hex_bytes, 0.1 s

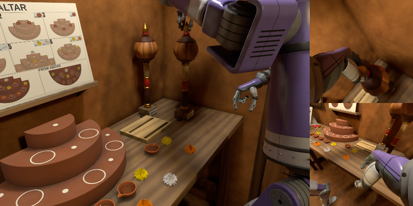R 380 396 918, -16 91 -39, -93 0 38, 28, tips 15 17 124, 15 77 126, 6 43 75, -10 40 66. L 155 75 1185, 1 100 0, 57 0 -82, 28, tips 15 -26 124, 24 -68 125, 7 -69 125, -10 -44 55. Base. Camera 562, -1 37 93, 100 2 0

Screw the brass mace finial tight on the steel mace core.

800800800800800800B688008008008008008008008008008008008008087FD7FD80080659BB61800800800800800800800800800800800800800800800
